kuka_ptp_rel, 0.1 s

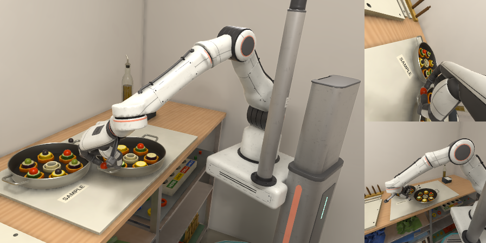R joints -84 34 87 -74 81 47, 291 573 86, 25 -43 -87, 88 48 1, 7, tips 24 45 155, 26 85 156, 9 63 91, -14 60 82, -31 59 74. Torso joints 530. Base. Camera -501 1053 599, 65 -68 -35, -70 -71 8

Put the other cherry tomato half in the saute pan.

PTP_REL {A1 1.25, A2 -2.11, A3 2.96, A4 -0.06, A5 -0.88, A6 0.74}
GRIP(0.0)
